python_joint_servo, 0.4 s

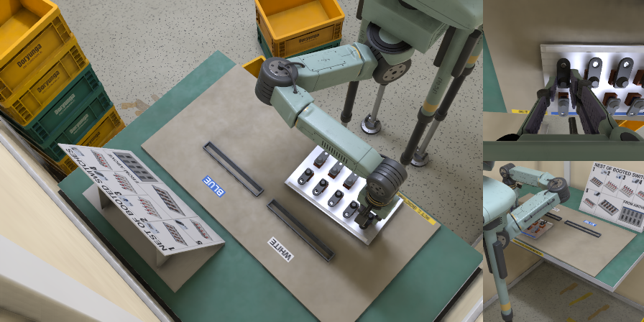R joints 27 109 -83 116 -70 88 88, 579 235 60, 0 0 -100, 3 -100 0, 22. Torso joints 617. Base. Camera 1084 375 1376, -27 -35 -90, -68 73 -8
arm.servo_j([0.476, 1.904, -1.450, 2.024, -1.219, 1.532, 1.531])
arm.gripper.move(0.022)
torso.move(0.617)
base.move(0.000, 0.000, 0.000)

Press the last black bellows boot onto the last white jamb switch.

arm.servo_j([0.478, 1.910, -1.442, 2.022, -1.210, 1.536, 1.529])
arm.gripper.move(0.012)
